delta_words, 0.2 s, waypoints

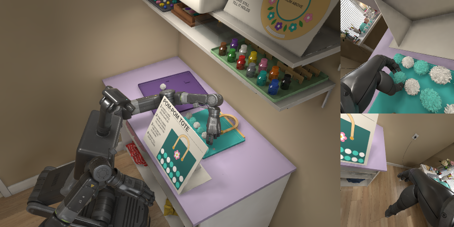R -156 1016 619, 0 100 0, 100 0 -6, 96, tips 15 -12 123, 21 106 124, 4 106 125, -13 107 122, -28 104 102. L 185 1211 1088, 0 100 0, 12 0 99, 29, tips 13 -25 124, 24 -69 125, 6 -70 126, -10 -43 56, -22 -42 51. Base. Camera 2060, -2 68 73, 100 3 0

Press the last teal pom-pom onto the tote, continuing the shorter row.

R right 0 L down 1 away 1 tipaway 0 open 5t500503500i500497500m500497500r500501500l500500500 B500500500
